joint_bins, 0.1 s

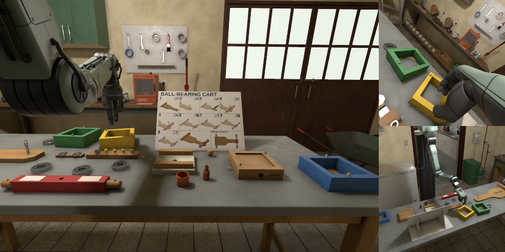R joints -3 17 91 4 -71 -7, 687 68 145, 0 0 -100, 98 18 0, 37, tips 20 28 149, 31 85 150, 9 84 150, -13 48 79. Torso joints 812. Camera -97 -208 325, 96 -9 -26, -9 -100 1

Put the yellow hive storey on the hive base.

128 128 129 128 127 128 83 128 128 128 128 128 128 128 128 128 128 128 128 122
